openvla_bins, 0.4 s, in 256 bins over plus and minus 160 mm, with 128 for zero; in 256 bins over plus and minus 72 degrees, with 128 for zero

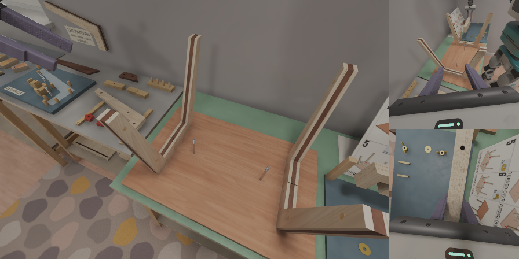R 691 192 422, -18 58 80, 39 -70 60, 36. L -288 -160 377, 82 35 45, 3 76 -64, 66. Base. Head 0 50. Camera 595, 0 -65 -76

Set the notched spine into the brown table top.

66 121 106 129 129 130 51 128 128 128 128 128 128 131 128 128 128 128 128
